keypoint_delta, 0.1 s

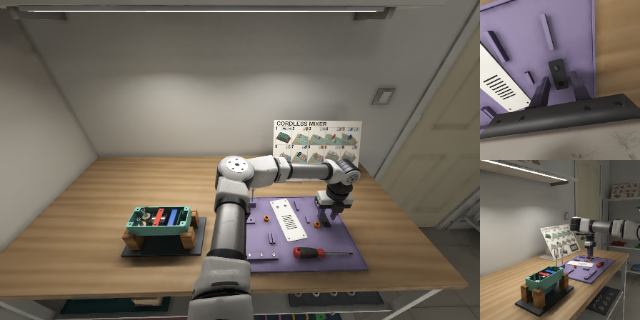R 334 594 433, 2 100 0, 100 -2 2, 40. Base. Camera 637, 0 60 80, 100 0 0

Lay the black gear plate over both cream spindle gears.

R499511500 B500500500
